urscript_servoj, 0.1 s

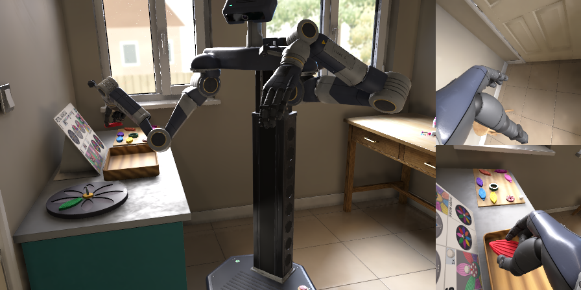R joints 26 49 30 91 -72 -105 85, 272 -629 199, 12 -43 -90, -96 -27 0, 18, tips 15 24 124, 15 69 125, 6 45 62, -10 42 56, -22 42 51. L joints 79 95 -47 116 90 -97 37, 395 296 344, 0 0 -100, -100 0 0, 96, tips 15 12 123, 21 -106 124, 4 -106 125, -13 -107 122, -28 -104 102. Torso joints 555. Base. Camera 1207 757 547, -74 -60 -28, -62 78 -4
servoj([0.4494, 0.8624, 0.5227, 1.5807, -1.2548, -1.8390, 1.4759]) # right
rq_move(207) # right
set_thumb([0.015, 0.024, 0.124]) # right
set_index([0.015, 0.069, 0.125]) # right
set_middle([0.006, 0.045, 0.062]) # right
set_ring([-0.010, 0.042, 0.056]) # right
set_little([-0.022, 0.042, 0.051]) # right
servoj([1.3850, 1.6515, -0.8258, 2.0234, 1.5774, -1.6907, 0.6475]) # left
rq_move(0) # left
set_thumb([0.015, 0.012, 0.123]) # left
set_index([0.021, -0.106, 0.124]) # left
set_middle([0.004, -0.106, 0.125]) # left
set_ring([-0.013, -0.107, 0.122]) # left
set_little([-0.028, -0.104, 0.102]) # left
set_torso([0.555])
set_base([0.000, 0.000, 0.0000])

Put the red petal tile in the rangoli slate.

servoj([0.4498, 0.8622, 0.5228, 1.5830, -1.2552, -1.8394, 1.4743]) # right
rq_move(248) # right
set_thumb([0.016, 0.038, 0.121]) # right
set_index([0.017, 0.054, 0.121]) # right
set_ring([-0.010, 0.042, 0.057]) # right
set_little([-0.021, 0.041, 0.052]) # right
servoj([1.3866, 1.6510, -0.8239, 2.0246, 1.5791, -1.6916, 0.6470]) # left
set_base([0.036, 0.044, 0.0000])
